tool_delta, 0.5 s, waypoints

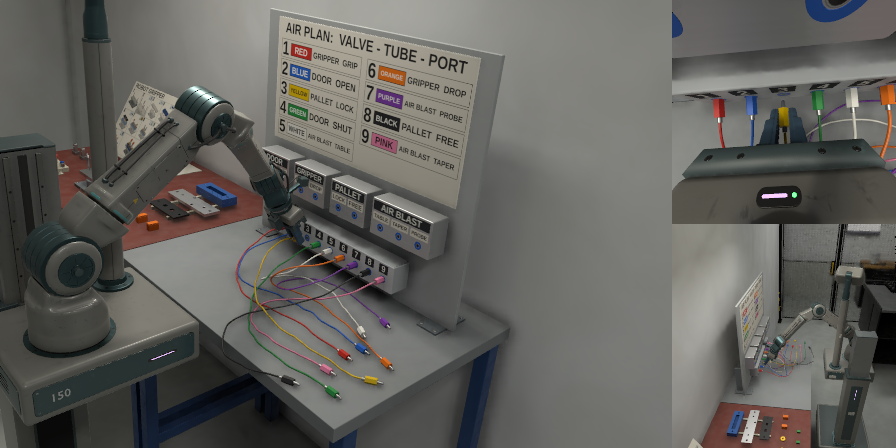R -47 744 1598, 37 87 34, 68 -1 -73, 13. Base. Camera 1686, 3 40 92, 100 -8 0

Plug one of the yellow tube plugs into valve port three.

R497500499500506500487 B499500500
